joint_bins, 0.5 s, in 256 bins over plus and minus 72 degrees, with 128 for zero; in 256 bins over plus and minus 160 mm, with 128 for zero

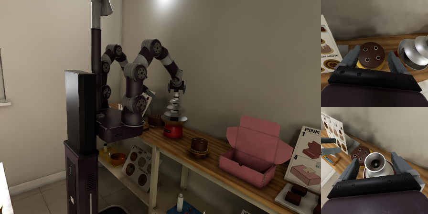R joints -3 -1 27 102 86 30 72, 535 -53 344, 63 53 -57, 64 -77 0, 92. L joints 17 -1 36 107 -73 -30 -133, 526 217 269, 76 -27 -60, -33 -94 0, 80. Torso joints 743. Base. Camera -521 -994 543, 67 70 -23, 73 -68 7

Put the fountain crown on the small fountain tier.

147 110 120 150 114 144 131 251 128 126 134 124 127 128 129 218 131 128 128 128
